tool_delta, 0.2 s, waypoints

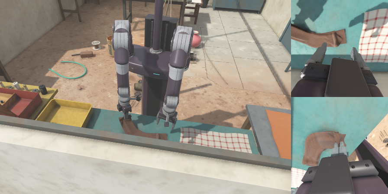R -106 943 831, 0 100 0, -50 0 87, 5. L 140 884 719, -4 99 10, 92 7 -38, 80. Base. Camera 1032, 2 68 73, 100 -3 0

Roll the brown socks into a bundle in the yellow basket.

R521505453499500500495 L491464498516499462500 B500500500
